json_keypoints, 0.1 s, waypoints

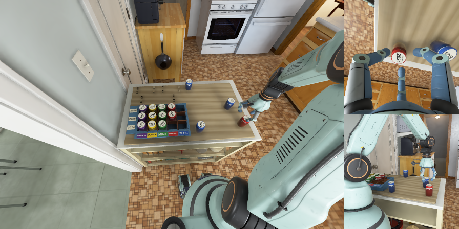R 358 -246 129, -1 1 -100, 96 -27 -1, 57, tips 0 -36 147, 32 18 147, -31 18 147. Base. Head -4 58. Camera 41 205 684, 53 -4 -85, -7 -100 0
{"arm": {"points": [358.9, -247.4, 249.4, 320.9, -236.0, 129.7, 395.2, -256.6, 129.0], "thumb": [0.0, -36.5, 146.6], "index": [31.7, 18.4, 146.5], "middle": [-31.5, 18.1, 146.6]}, "base": [0.0, 0.0, 0.000], "head": [-0.071, 1.012]}

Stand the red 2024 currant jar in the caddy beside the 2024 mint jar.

{"arm": {"points": [355.7, -263.7, 249.8, 317.8, -252.7, 129.9, 393.4, -273.0, 129.7], "thumb": [0.0, -36.6, 146.6], "index": [32.9, 18.5, 146.5], "middle": [-31.5, 18.7, 146.5]}, "base": [0.0, -0.4, 0.000], "head": [-0.073, 1.010]}
